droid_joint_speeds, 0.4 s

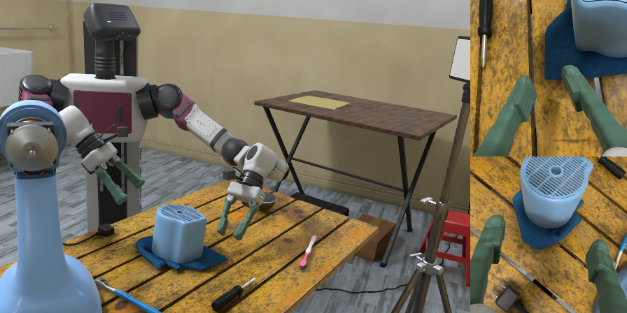R joints 63 -5 66 -141 91 -37, 537 130 152, 22 68 -70, 95 -31 0, 88. L joints 33 53 58 -100 73 -56, 578 377 63, 57 -39 -72, -61 -79 -5, 31. Torso joints 459. Camera 1526 240 568, -94 13 -31, 12 99 7

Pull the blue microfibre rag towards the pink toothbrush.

[0.00, 0.00, 0.00, 0.00, 0.00, 0.00, 0.12, -0.27, -0.04, 0.64, -0.47, -0.46, 1.10, 0.78, 0.000]
